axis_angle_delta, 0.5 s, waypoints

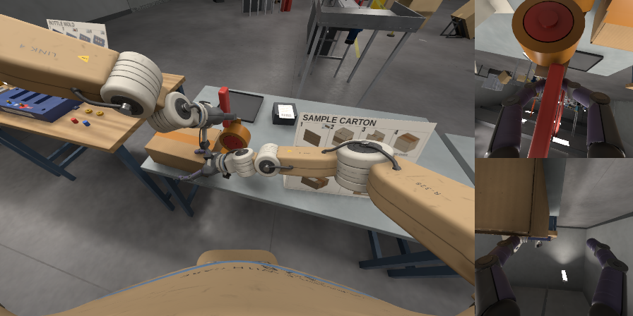R 437 175 113, 30 84 -45, -95 32 -3, 105, tips 0 -61 145, 0 60 147. L 518 36 261, 70 -40 -59, 30 92 -26, 16, tips 0 17 145, 0 -16 146. Base. Head 0 52. Camera 95 0 590, 61 0 -79, 0 -100 0

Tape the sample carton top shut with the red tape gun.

right position: 0.0 -0.3 -1.3; rotation: -0.25 0.97 0.02 2.4; gripper: 10.3; thumb: 0.0 0.1 0.1; index: 0.0 0.0 0.0
left position: 1.2 2.9 0.2; rotation: 0.96 -0.27 0.09 25.1; gripper: 0.0; thumb: 0.0 -3.1 -1.6; index: 0.0 4.0 -2.6
base: 0.0 0.0 0.0
head: -0.2 0.1
